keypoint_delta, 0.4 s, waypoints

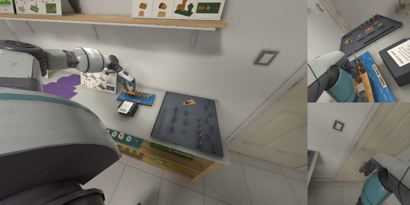R 556 143 93, 0 100 0, 74 0 68, 119, tips 21 -14 152, 30 130 154, 6 130 155. L -205 541 729, 1 100 1, -99 1 17, 22, tips 22 -28 153, 23 -87 155, 9 -54 93. Base. Head 48 44. Camera 639, 0 69 72, 100 0 0

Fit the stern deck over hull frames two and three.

R500500500 L480486506496498501487501500t500498500i500501500m500499500 B500500500
